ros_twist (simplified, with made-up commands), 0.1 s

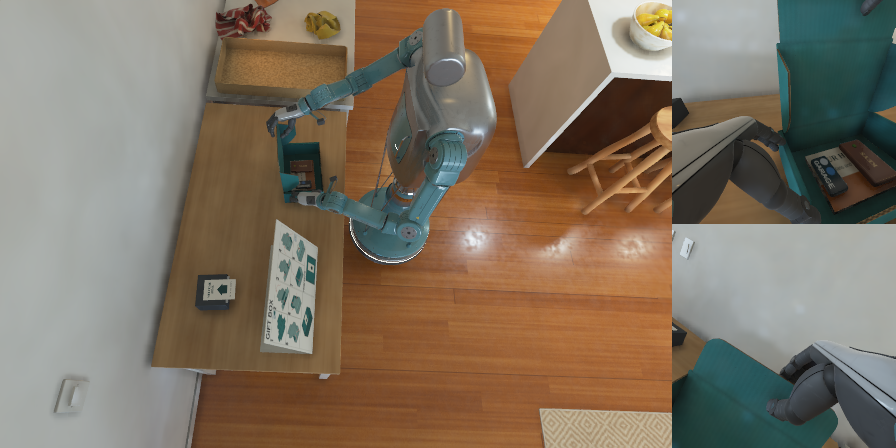R 591 -19 290, 38 27 -88, 92 2 40, 21, tips 15 29 124, 21 65 125, 4 65 125. L 492 132 88, 2 -61 -79, -100 -7 3, 95, tips 18 9 124, 22 -100 126, 4 -101 125. Base. Camera 514 914 1544, -8 -40 -91, -100 7 6

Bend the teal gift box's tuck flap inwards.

right_twist: {linear: {x: 0.000, y: 0.000, z: 0.000}, angular: {x: 0.00, y: 0.00, z: 0.00}}
right_gripper: {position: 0.014}
right_thumb: {thumb_x: -0.001, thumb_y: 0.012, thumb_z: 0.003}
right_index: {index_x: 0.000, index_y: -0.018, index_z: 0.001}
right_middle: {middle_x: 0.000, middle_y: -0.031, middle_z: -0.004}
left_twist: {linear: {x: 0.000, y: 0.000, z: 0.000}, angular: {x: 0.00, y: 0.00, z: 0.00}}
left_gripper: {position: 0.092}
left_thumb: {thumb_x: 0.000, thumb_y: 0.000, thumb_z: 0.000}
left_index: {index_x: -0.006, index_y: -0.008, index_z: -0.009}
left_middle: {middle_x: 0.000, middle_y: 0.000, middle_z: 0.000}
cmd_vel: {linear: {x: 0.000, y: 0.000}, angular: {z: 0.00}}
